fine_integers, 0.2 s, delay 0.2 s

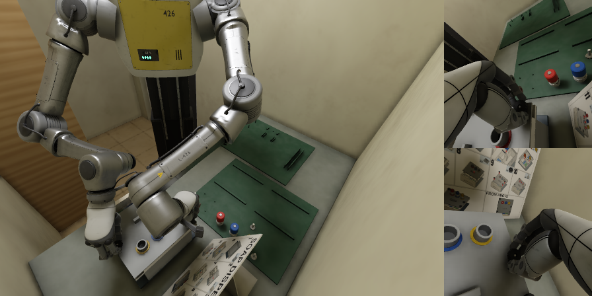R 626 -164 134, 0 0 -100, 99 -12 0, 17, tips 16 34 134, 26 67 136, 7 67 135, -11 46 60. L 582 50 131, -1 0 -100, 90 -43 -1, 17, tips 16 -34 134, 26 -67 135, 6 -67 135, -11 -46 60. Base. Camera 924 49 752, -72 18 -67, 19 98 6
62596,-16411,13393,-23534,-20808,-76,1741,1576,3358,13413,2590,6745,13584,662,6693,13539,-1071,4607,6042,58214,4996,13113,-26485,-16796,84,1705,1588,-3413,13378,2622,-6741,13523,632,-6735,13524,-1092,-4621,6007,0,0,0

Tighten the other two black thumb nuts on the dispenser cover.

62610,-16463,13450,-23189,-21158,-17,1582,1572,3338,13423,2592,6752,13590,663,6701,13549,-1067,4528,6095,58253,4821,13179,-26209,-17269,-19,1674,1593,-3336,13368,2626,-6779,13537,634,-6758,13531,-1089,-4609,6033,5,-1,5
